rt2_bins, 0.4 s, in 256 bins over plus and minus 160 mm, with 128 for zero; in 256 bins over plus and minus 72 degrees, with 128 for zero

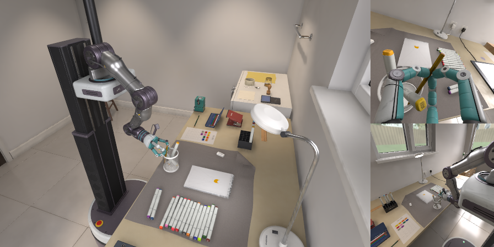R 403 -85 142, 93 -23 -27, -29 -94 -18, 6, tips 0 -12 111, 7 4 111, -7 4 110. Camera 765 -816 795, -29 80 -52, 94 33 -2

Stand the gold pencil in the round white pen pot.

0 125 129 121 128 127 128 255 128 128 128 128 128 128 128 128 128
